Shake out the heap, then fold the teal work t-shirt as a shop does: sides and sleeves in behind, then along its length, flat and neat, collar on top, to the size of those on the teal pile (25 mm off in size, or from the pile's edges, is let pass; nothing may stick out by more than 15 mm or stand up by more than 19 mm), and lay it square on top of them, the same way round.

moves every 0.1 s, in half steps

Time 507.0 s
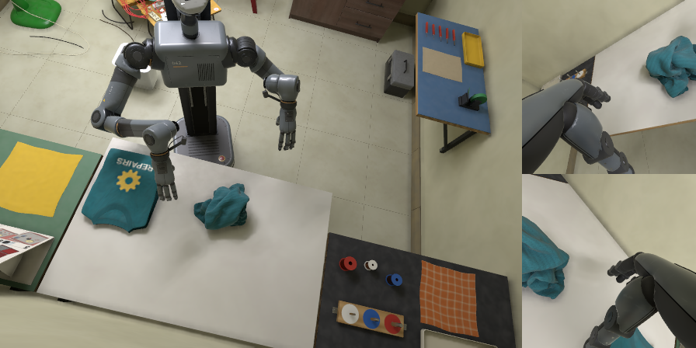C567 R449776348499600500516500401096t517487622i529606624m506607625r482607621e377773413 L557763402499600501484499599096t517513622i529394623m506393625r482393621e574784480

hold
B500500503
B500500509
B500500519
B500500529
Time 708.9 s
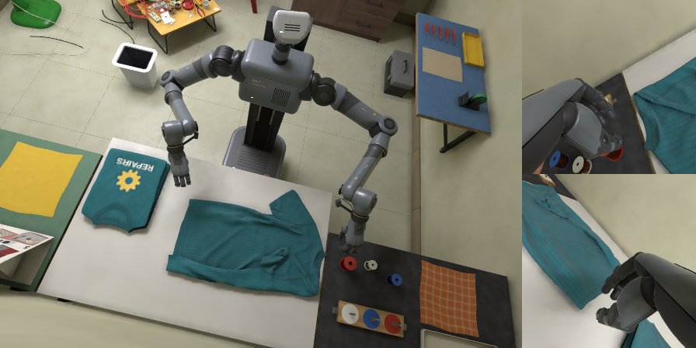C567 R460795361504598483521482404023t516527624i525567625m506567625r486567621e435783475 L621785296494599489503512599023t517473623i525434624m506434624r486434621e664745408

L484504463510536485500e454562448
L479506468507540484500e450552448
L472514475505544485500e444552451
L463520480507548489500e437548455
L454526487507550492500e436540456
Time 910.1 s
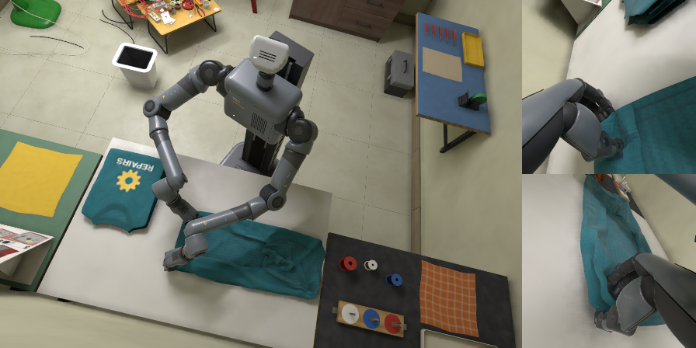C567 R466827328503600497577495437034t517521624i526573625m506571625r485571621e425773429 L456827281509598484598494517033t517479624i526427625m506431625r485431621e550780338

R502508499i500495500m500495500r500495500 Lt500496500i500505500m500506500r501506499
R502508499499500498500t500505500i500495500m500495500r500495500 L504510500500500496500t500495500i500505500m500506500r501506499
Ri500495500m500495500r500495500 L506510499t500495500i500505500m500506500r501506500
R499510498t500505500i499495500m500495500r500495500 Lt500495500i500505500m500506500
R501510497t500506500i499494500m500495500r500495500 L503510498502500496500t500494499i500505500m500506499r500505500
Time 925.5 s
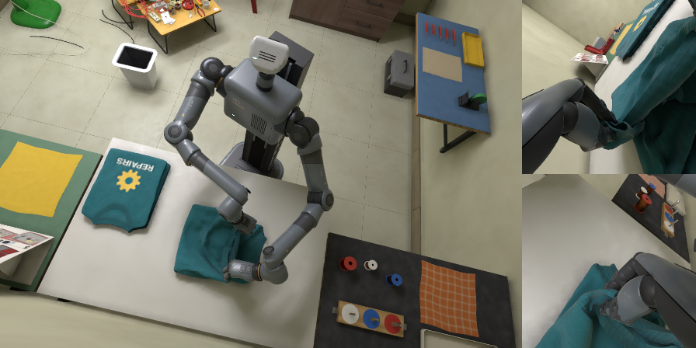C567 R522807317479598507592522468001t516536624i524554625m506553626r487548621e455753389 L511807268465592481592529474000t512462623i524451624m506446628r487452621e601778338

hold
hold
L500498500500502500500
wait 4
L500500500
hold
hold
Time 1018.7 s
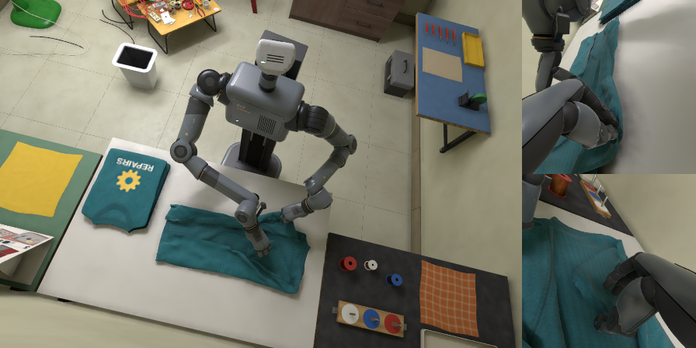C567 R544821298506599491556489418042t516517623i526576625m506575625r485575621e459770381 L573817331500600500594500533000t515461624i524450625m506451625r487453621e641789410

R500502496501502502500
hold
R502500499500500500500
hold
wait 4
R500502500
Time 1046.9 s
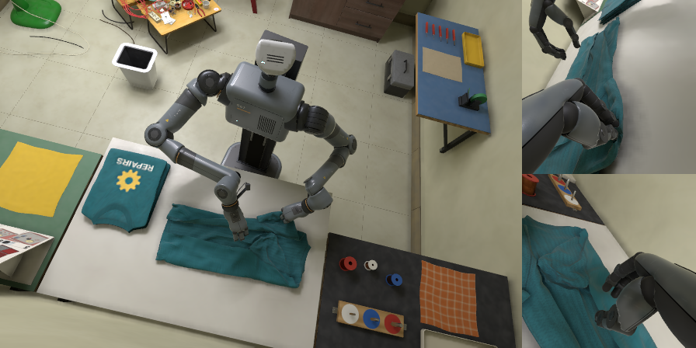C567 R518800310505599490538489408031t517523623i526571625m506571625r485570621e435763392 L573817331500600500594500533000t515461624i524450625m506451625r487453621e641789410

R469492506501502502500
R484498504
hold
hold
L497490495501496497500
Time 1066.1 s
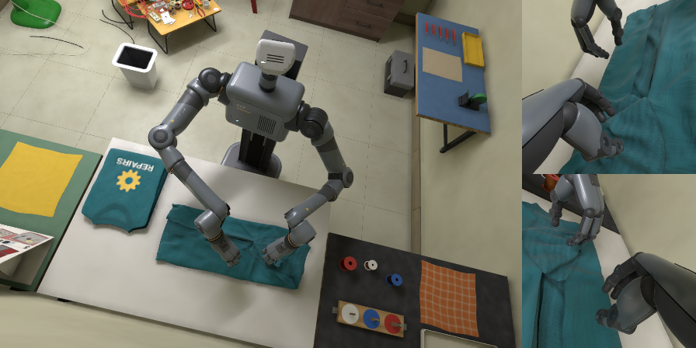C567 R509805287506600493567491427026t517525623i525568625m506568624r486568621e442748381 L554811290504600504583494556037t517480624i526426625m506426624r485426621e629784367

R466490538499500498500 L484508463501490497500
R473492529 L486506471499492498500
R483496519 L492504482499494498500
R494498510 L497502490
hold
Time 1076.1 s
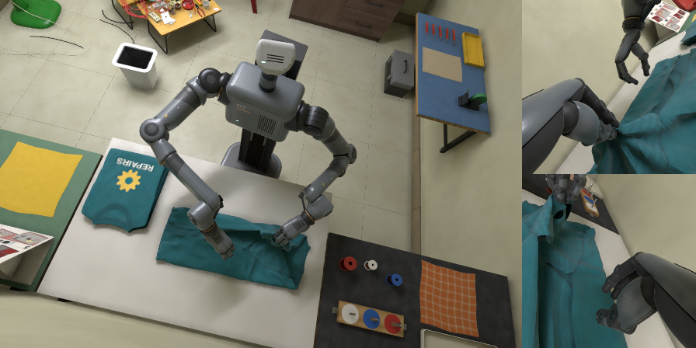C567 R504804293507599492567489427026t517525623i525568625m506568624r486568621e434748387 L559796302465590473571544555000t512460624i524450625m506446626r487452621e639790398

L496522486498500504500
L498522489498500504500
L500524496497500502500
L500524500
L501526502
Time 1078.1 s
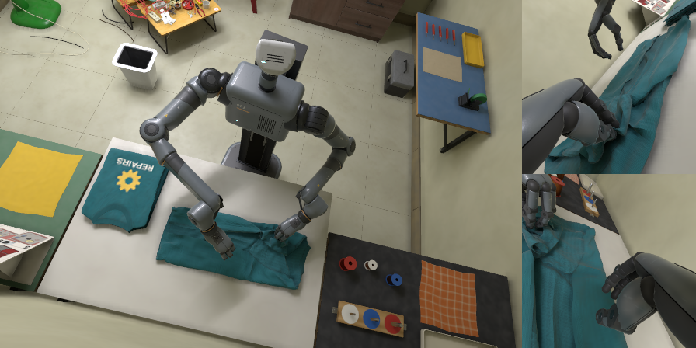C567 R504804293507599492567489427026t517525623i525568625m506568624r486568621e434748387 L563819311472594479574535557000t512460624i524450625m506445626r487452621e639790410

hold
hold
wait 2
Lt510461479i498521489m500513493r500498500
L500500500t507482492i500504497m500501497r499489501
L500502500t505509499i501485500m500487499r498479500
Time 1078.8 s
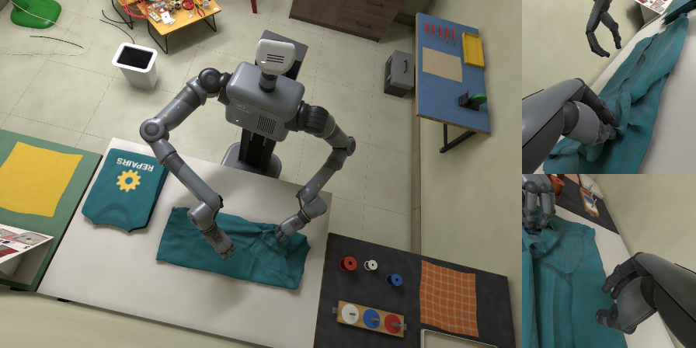C567 R504804293507599492567489427026t517525623i525568625m506568624r486568621e434748387 L563820311473594479575534557000t512459623i524448625m506443625r487446622e639790410

Lt505520500i502479500m500487499r498479500
Lt504524500i502478499m500484499
Lt501514500i501488500m500492500
Lt500504500i500497500m500497500
hold
hold
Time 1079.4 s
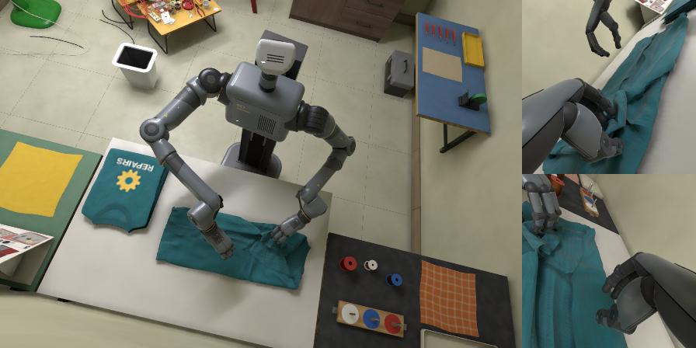C567 R504804293507599492567489427026t517525623i525568625m506568624r486568621e434748387 L563820311473594479575534557035t517479623i526427624m506428624r485428621e639790410

hold
L500502500
hold
L500502500
hold
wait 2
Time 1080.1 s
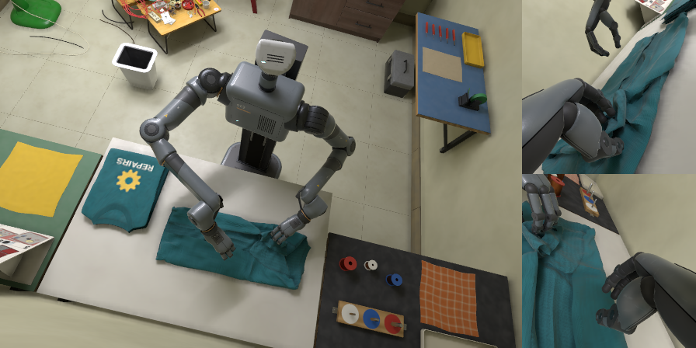C567 R504804293507599492567489427026t517525623i525568625m506568624r486568621e434748387 L563820311473594479575534557035t517479623i526427624m506428624r485428621e639790410

R506498506500504500500 L500488500e496504500
R513496511500506500500 L500476500
R519496517500510500500 L500464500
R525496523502514499500e497498502 L503458498502500499500
R527494526502514499500 L507458492506496494500
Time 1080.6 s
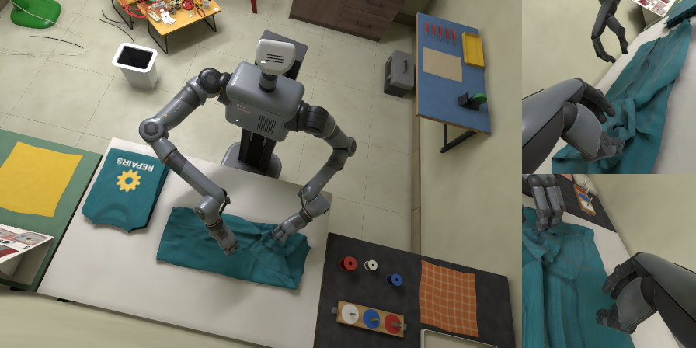C567 R509803297507599492560490421026t517525623i525568625m506568624r486568621e433748388 L564812310474594480575533558035t517479623i526427624m506428624r485428621e640789408

R528494525501512502500 L509462488512492489500
R531496526501510502500 L515466482514490485500
R533496525500510500500 L523468475513490483500
R534496527500510500500 L529470470513490483500
R534496527500510500500 L531474466514490485500
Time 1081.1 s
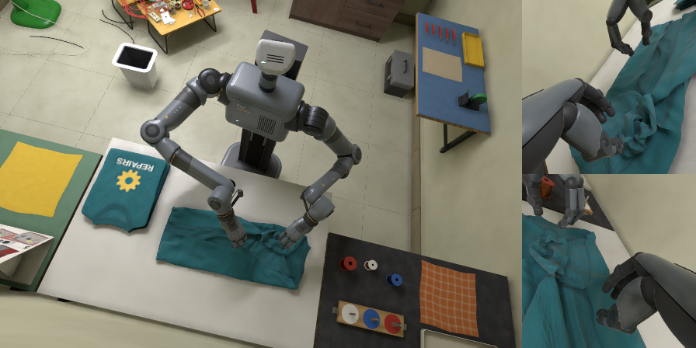C567 R518801304505600492552490415026t517525623i525568625m506568624r486568621e434751388 L570803304489599491572514568035t517479623i526427624m506428624r485428621e642785395

R528496521500508500500 L527482471512490489500
R520498514 L520488479507494492500
R509498508500502500500 L510494490504498495500
L503498498
hold
hold
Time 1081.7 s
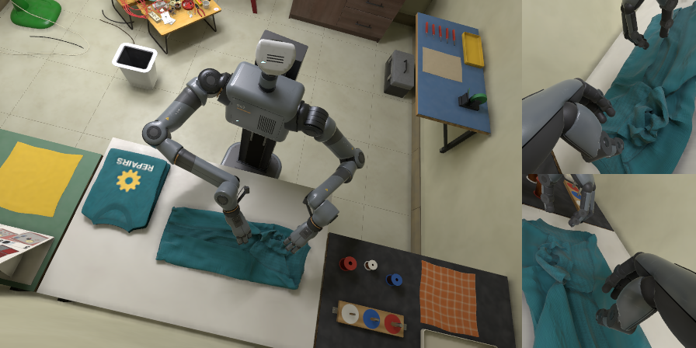C567 R521801307505599491549490413026t517525623i525568625m506568624r486568621e435753388 L574801301495600496570506571035t517479623i526427624m506428624r485428621e643782388

hold
L495504496499506498500t500496500i500504500m500504500r500503500
L492510493499514498500t500489498i500505499m500502499
L488516491501522497500t500498500i500501500m500501500
L485520490502528496500t500495499i500502500m500501500
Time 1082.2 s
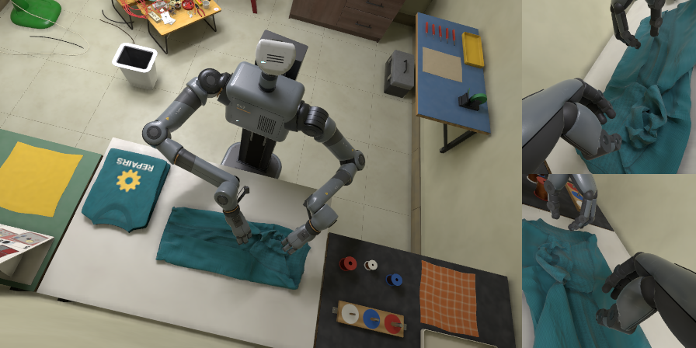C567 R521801307505599491549490413026t517525623i525568625m506568624r486568621e435753388 L572804299496600497579505562027t517473623i526431624m506430624r485431621e643781385

L484522488501530497500t501484496i499509498m500505499
L485526490501530497500t500499500i500501500m500500501
L488528491501530497500t499507502m500500501
L489528493502528496500
L487530494502526496500i500498501
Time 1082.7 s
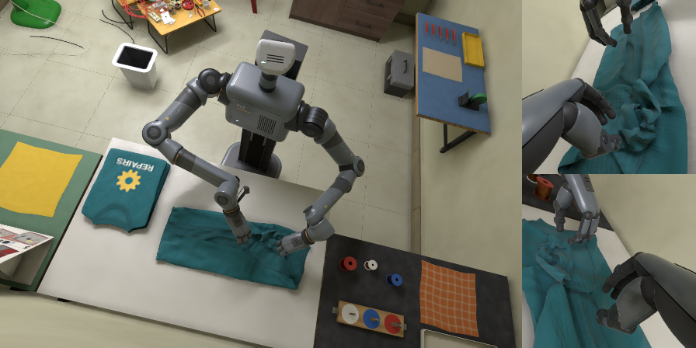C567 R521801307505599491549490413026t517525623i525568625m506568624r486568621e435753388 L568812297499600499593501537026t516474624i525432624m506432625r485431621e640779377

L488532495501522497500t500502500
L492534498499516498500
L496534498500510500500
L500528500
L500518500
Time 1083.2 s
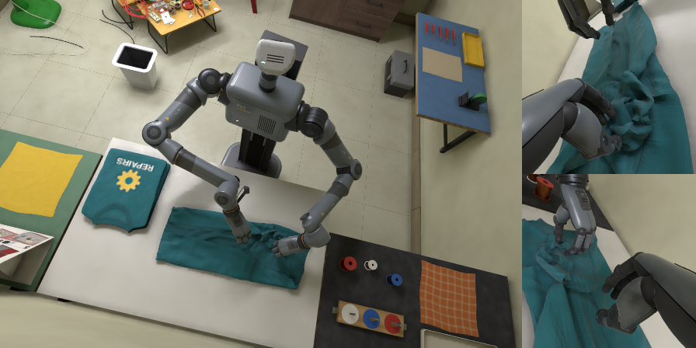C567 R521801307505599491549490413026t517525623i525568625m506568624r486568621e435753388 L567820296499600500596501527027t516475623i525431625m506432625r485431621e638781374

L500510500
hold
hold
hold
L501498502501500497500t500495500i499506500m500505500r501506500
hold
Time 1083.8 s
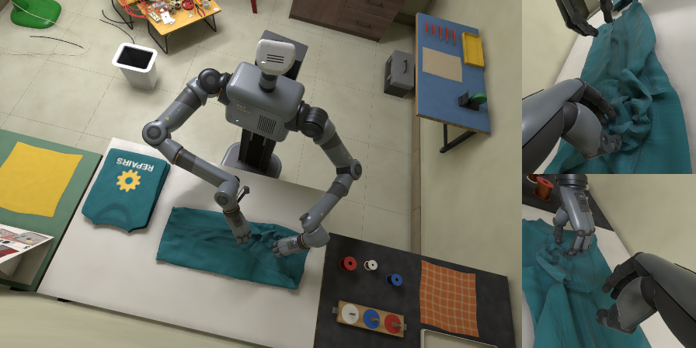C567 R521801307505599491549490413026t517525623i525568625m506568624r486568621e435753388 L567821296501600500596500527022t516473624i525434625m506434625r486434621e638781375

L499500503t500495500i499506500m500506500r501506499
Lt500496500i499506500m500506500r501506499
Lt500496500i499506500m500506500r500505500
Lt500496500i499507500m500506500r500504500
Lt500496500i499507499m500506499r500505500
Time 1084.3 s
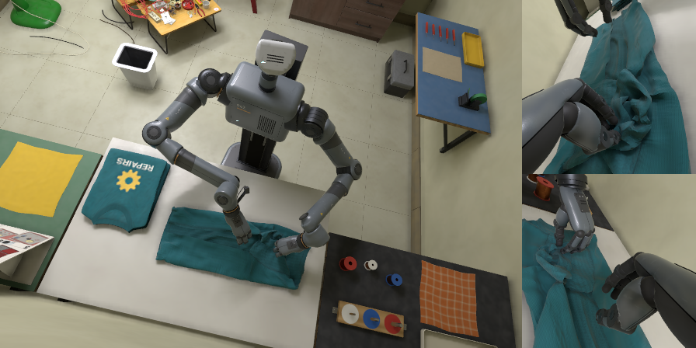C567 R521801307505599491549490413026t517525623i525568625m506568624r486568621e435753388 L567821296501600500596499527006t517466624i524444625m506443625r486442621e638781375

Lt500496500i499507499m500506499r500505500
Lt500495500i499506499m500505500r500505500
Lt500495500i500505499m500504500r500505500
Lt500495500m500505500r500505500
Lt500495500r500505500
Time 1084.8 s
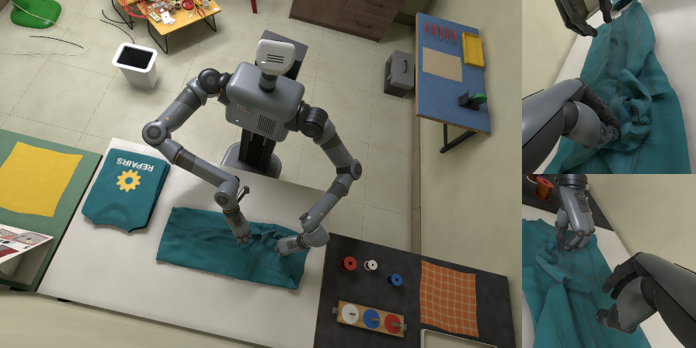C567 R521801307505599491549490413026t517525623i525568625m506568624r486568621e435753388 L567821296501600500596499527000t516462624i524450624m506451625r487450621e638781375

Lt501493500
Lt501492499
Lt502481493i499509497m500506497
Lt505467483i498519491m500510494
Lt507458474i498526486m500514491
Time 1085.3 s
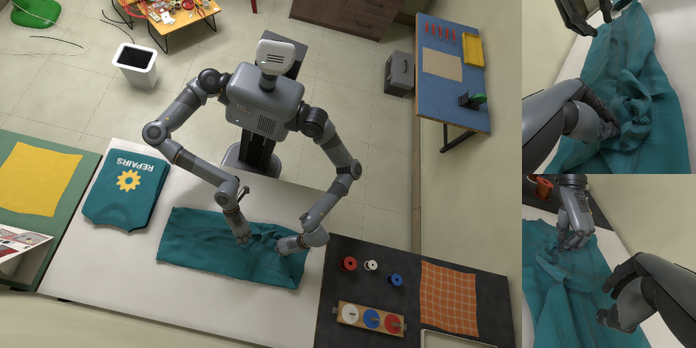C567 R521801307505599491549490413026t517525623i525568625m506568624r486568621e435753388 L567821296501600500596499527000t515456623i524450625m506451625r487453621e638781375

Lm500514492
Lt508462476
Li498525487
L500498500
L501494497t508463477
L499488494
L498484489
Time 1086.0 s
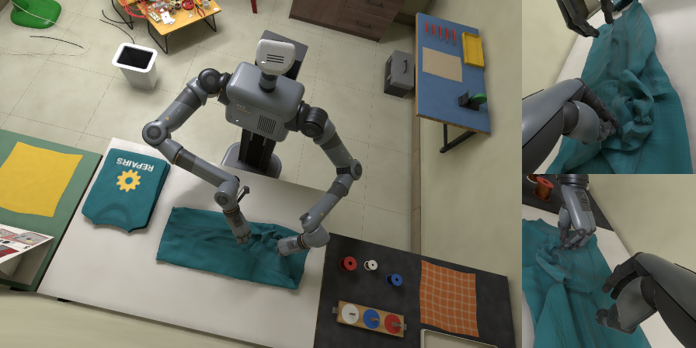C567 R521801307505599491549490413026t517525623i525568625m506568624r486568621e435753388 L567820296501600500596499527000t515454623i524450625m506450626r487453621e638781374

L496482486
L495484482502496499500
L494490481502490499500
L494492478501486497500t502503501i500499500m500498499r500496500
L494492478501486497500
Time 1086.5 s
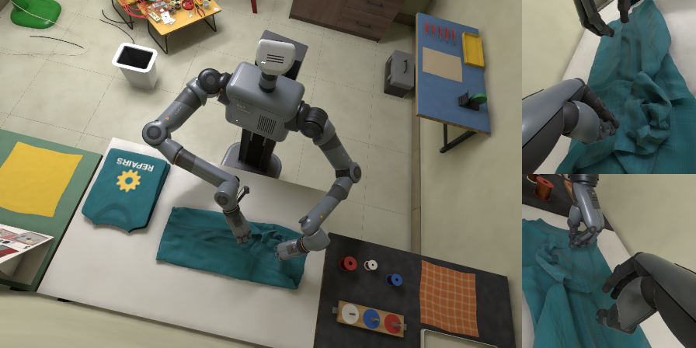C567 R521801307505599491549490413026t517525623i525568625m506568624r486568621e435753388 L566816291502600501594498533000t515456623i524449625m506450625r487452621e636780370

L492494474501488497500m500499499
L491498475502488496500t502491497i500506497m500502498
L493498479501490497500t502488496i499508497m500504498
L494498485499492498500t502489496i499507497
Lt501494498i500504499m500502500
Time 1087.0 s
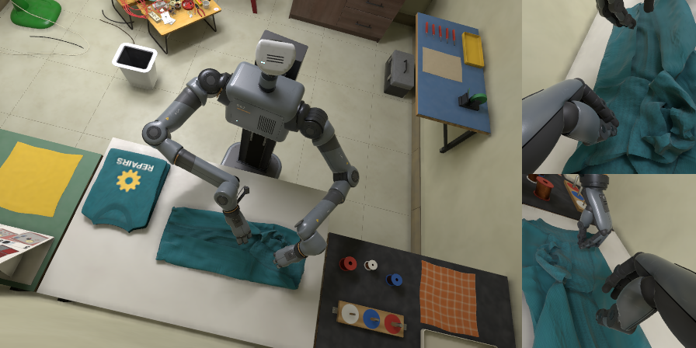C567 R521801307505599491549490413026t517525623i525568625m506568624r486568621e435753388 L564816285504600502591495542000t516456623i524448625m506449624r487449621e632779365

L499498498t501500499i500501499m500501500
Lt501501500i500501500m500500499
Lt501499499m500500499
Lt501497499i500502499
Lm500501500
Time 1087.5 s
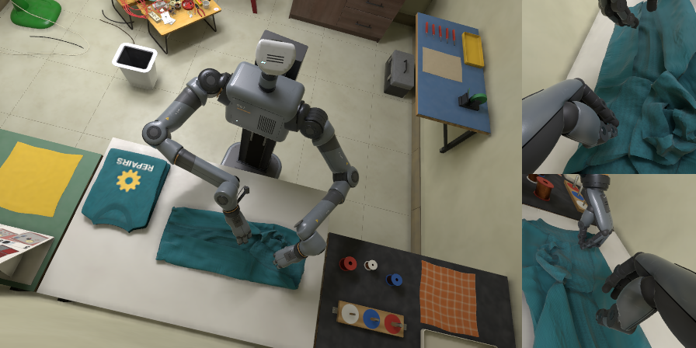C567 R521801307505599491549490413026t517525623i525568625m506568624r486568621e435753388 L563815285504600502590495543000t516458623i524448625m506448624r487449621e632779365

L501500502
L502500508500504500500t500503500i500497501m500496501r500495500
L506500515499508503500t500512500i501488501m500487501r499492500
L507500521499512503500t500519500i502482501m500481502r498483501
L509500527499516503500i501486499m500487499r499487500
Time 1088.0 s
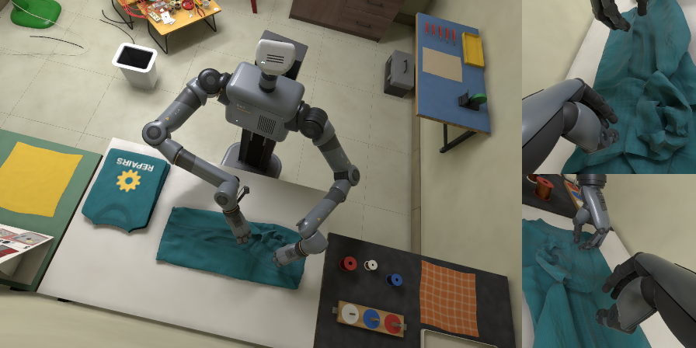C567 R521801307505599491549490413026t517525623i525568625m506568624r486568621e435753388 L564815287503600502592496539008t516465623i525440626m506440625r486442621e634779367

L510498529498516504500t500509500m500494499r499491500
L509500527499514505500
L507504528499512503500
L505506529t501499501i500501500
L503512526
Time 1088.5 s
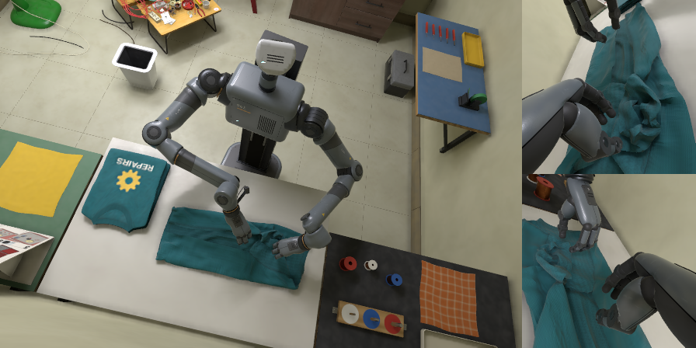C567 R521801307505599491549490413026t517525623i525568625m506568624r486568621e435753388 L566816294501600500596500527030t516477623i526430625m506431625r485431621e638779373

L504518519
L502522508
L499526503
L500524500
L500518500
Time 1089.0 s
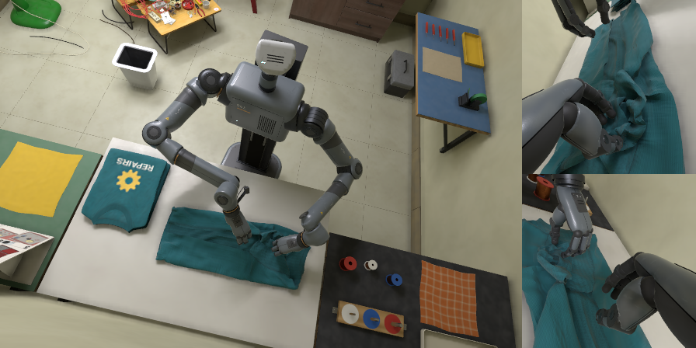C567 R521801307505599491549490413026t517525623i525568625m506568624r486568621e435753388 L567822298500600500596500527029t517476624i526431625m506431625r485430621e638781376

hold
L500502500500502500500
hold
hold
hold
L500498500501498502500t500494500i500505500m500505500r501506500
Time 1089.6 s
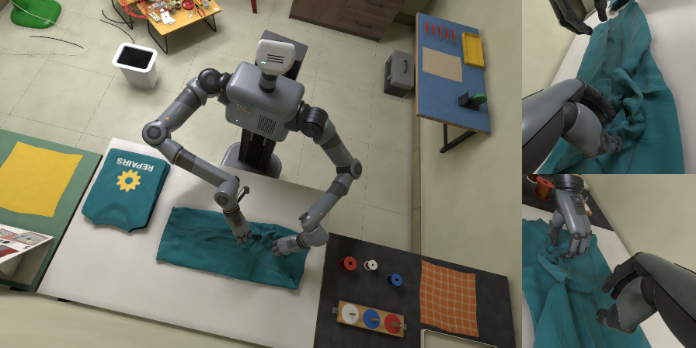C567 R521801307505599491549490413026t517525623i525568625m506568624r486568621e435753388 L567823298500600500597500526029t517476624i526431625m506431625r485430621e638781376

hold
Lt500494500i499505500m500505500r501506500
Lt500494500i499505500m500505500r501506500
Lt500494500i499505500m500505500r501506500
Lt500494500i499506500m500506500r501506499
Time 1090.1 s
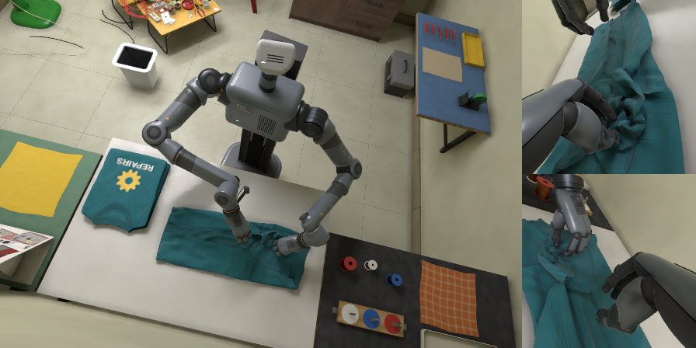C567 R521801307505599491549490413026t517525623i525568625m506568624r486568621e435753388 L567823298500600501596500527011t517467624i525439625m506439625r486440621e638781376

Lt500494500i499506500m500506500r501506499
Lt500494500i499506500m500506500r501506500
Lt500494499i499507499m500506499
Lt500493499i499507499m500506499r500505500
Lt500493499i499507499m500506500r500505500
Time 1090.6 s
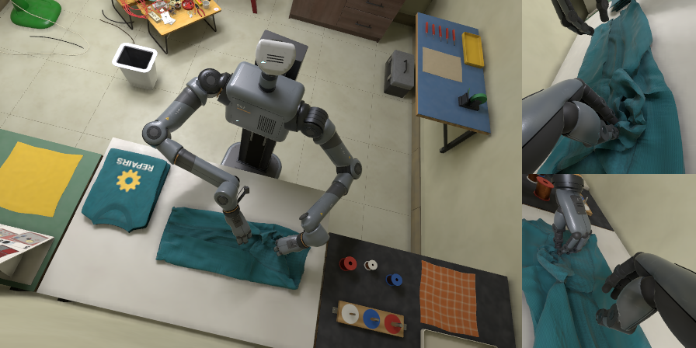C567 R521801307505599491549490413026t517525623i525568625m506568624r486568621e435753388 L567823298500600501596500527000t516461625i524445626m506447625r487448621e638781376

Lt500497499i499507498m500505500
Lt501487496i499508497m500503498
Lt504470488i499517493m500508495
Lt507457477i498525488m500512492
Lt508455474i498528486m500514492
